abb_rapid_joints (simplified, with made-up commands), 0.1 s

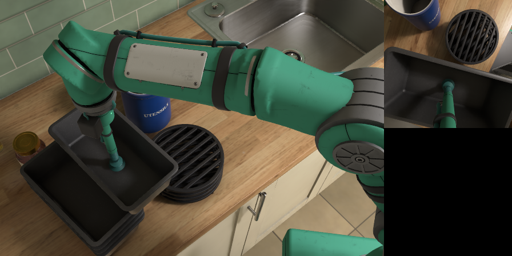R joints -76 23 3 75 -29 94 -119, 199 565 163, 0 -1 -100, -22 -98 1, 0. Torso joints 524. Camera -198 359 911, 56 8 -83, 13 -99 0
MoveAbsJ [-76.3,23.3,3.1,75.2,-28.7,94.3,-119.4], v10, fine, tool0;
g_MoveTo 0.0;
Set_torso [524.2];

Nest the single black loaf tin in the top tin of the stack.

MoveAbsJ [-79.2,29.7,1.2,67.5,-30.1,98.0,-119.6], v400, fine, tool0;
